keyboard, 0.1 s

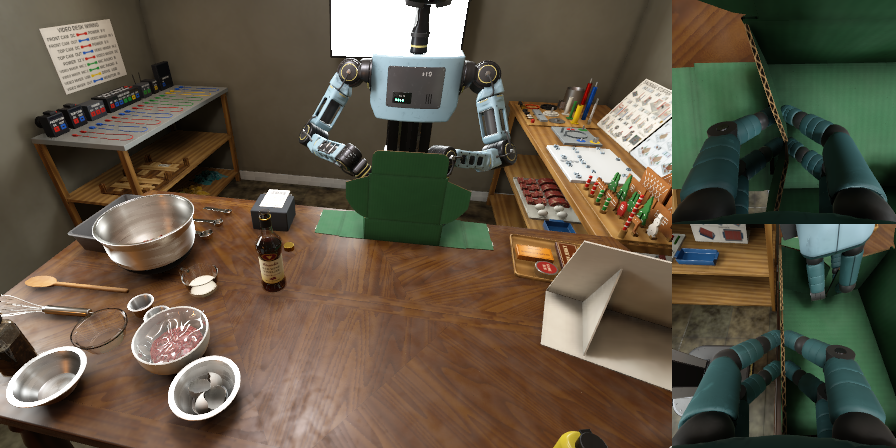R 195 636 1061, 72 67 -18, -20 -5 -98, 0, tips 19 -8 130, 19 5 129, -19 4 130, -19 -8 130. L 304 668 962, -7 94 -32, -98 0 20, 0, tips 20 3 129, 19 -10 129, -19 -6 128, -19 7 128. Base. Camera 1581, -1 56 83, 100 1 0

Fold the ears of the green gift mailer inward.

R> r1 w3 middle 0 1 1 ring 0 -1 2 L> r1 w2 B -17 -1 0.1
